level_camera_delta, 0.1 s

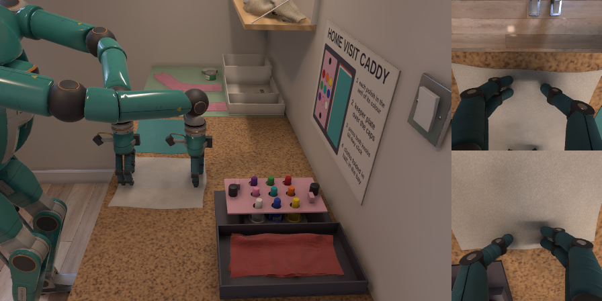R -69 612 862, 0 100 2, -1 -2 100, 44, tips 0 -31 146, 12 30 147, -12 30 147. L -265 612 860, 1 100 -2, -1 2 100, 44, tips 0 31 145, 12 -30 147, -12 -30 147. Base. Camera 1411, 1 52 85, 100 -3 0

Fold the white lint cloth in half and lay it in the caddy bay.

R500503500500500500501t500500500i500500500m500500500 L500502500500500500499t500500500i500500500m500500500 B500500500
